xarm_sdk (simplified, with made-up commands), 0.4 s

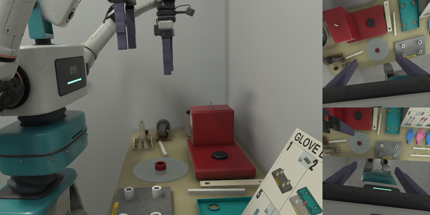R 300 56 1285, 0 0 -100, 0 -100 0, 128. L 405 242 1192, 0 0 -100, 0 -100 0, 128. Base. Camera 476 -790 1281, -10 97 -22, 99 9 -5
right.set_servo_cartesian([299.7, 55.7, 1285.2, -179.9, 0.0, 0.0])
right.set_gripper_position(850)
left.set_servo_cartesian([405.4, 241.9, 1192.1, 179.9, 0.0, 0.1])
left.set_gripper_position(850)
base.move(0.0, 0.0, 0.0)

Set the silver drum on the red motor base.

right.set_servo_cartesian([299.7, 55.8, 1285.2, -179.9, 0.0, 0.0])
left.set_servo_cartesian([411.7, 276.1, 1172.7, 180.0, 0.0, -4.7])
left.set_gripper_position(584)
